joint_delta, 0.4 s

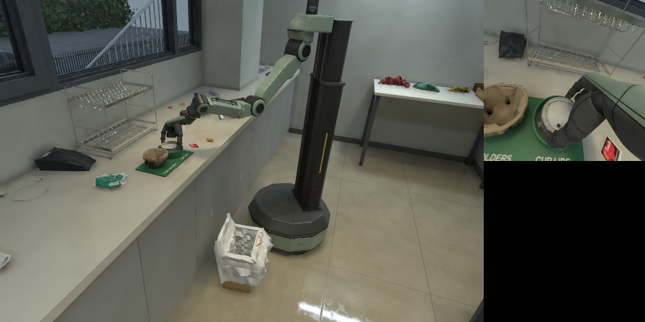R joints -29 42 66 -31 -80 79, 792 290 872, 24 24 -94, 70 -71 -1, 61, tips 20 1 149, 19 108 150, 8 53 82, -14 50 73. Torso joints 574. Base. Camera 712 1739 1534, -17 -87 -47, -98 17 4

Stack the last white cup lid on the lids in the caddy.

R500500500500500500507t500494500i500506500m500500500r500500501 B500500500
